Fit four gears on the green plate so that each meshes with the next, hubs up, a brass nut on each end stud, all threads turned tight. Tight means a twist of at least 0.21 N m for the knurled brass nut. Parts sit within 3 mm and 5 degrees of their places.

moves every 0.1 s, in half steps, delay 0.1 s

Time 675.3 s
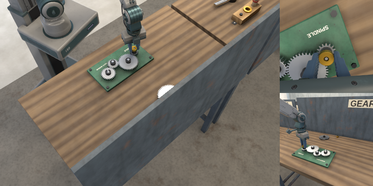C559 R494774478500600500596500529029e453670542

R500504500500614502500
R500504500500616502500e525546536
R500504500500612502500
R500502500500594502500
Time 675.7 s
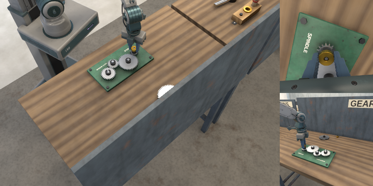C559 R494774478500600500587500450029e458678549

R500502500500574500500e516530520
R500502500500564500500
R500502500500562500500
R498502500502562502500
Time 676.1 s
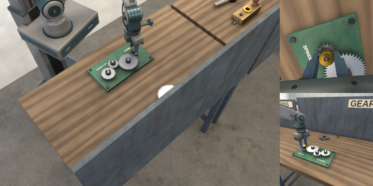C559 R494774478500600499540499408030e461685555

R498502500502558502500e512526511
R500502500500538500500
R500502500500516500500
hold
